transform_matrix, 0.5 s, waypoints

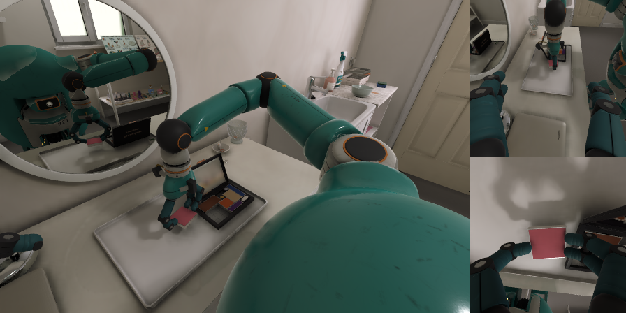R 422 -99 824, 1 0 -100, 15 -99 0, 46, tips 0 -32 130, 12 31 131, -12 31 131. L 429 170 1056, 7 -84 -54, -100 -3 -8, 126, tips 0 75 145, 12 -74 147, -12 -74 147. Base. Camera 84 161 1266, 49 -70 -52, -80 -59 4
right matrix: 0.989 0.146 0.006 0.422 0.146 -0.989 0.002 -0.099 0.006 -0.001 -1.000 0.824; gripper: 0.046; thumb: 0.000 -0.032 0.130; index: 0.012 0.031 0.131; middle: -0.012 0.031 0.131
left matrix: -0.051 -0.996 0.071 0.429 -0.546 -0.032 -0.837 0.170 0.836 -0.082 -0.542 1.056; gripper: 0.126; thumb: 0.000 0.075 0.145; index: 0.012 -0.074 0.147; middle: -0.012 -0.074 0.147
base: 0.000 0.000 0.000

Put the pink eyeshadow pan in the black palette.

right matrix: 0.997 -0.080 0.000 0.376 -0.080 -0.997 -0.004 -0.182 0.000 0.004 -1.000 0.814; gripper: 0.031; thumb: 0.000 -0.026 0.128; index: 0.012 0.026 0.130; middle: -0.012 0.026 0.130
left matrix: -0.051 -0.996 0.071 0.429 -0.546 -0.031 -0.837 0.169 0.836 -0.082 -0.542 1.055
base: 0.001 0.000 0.000
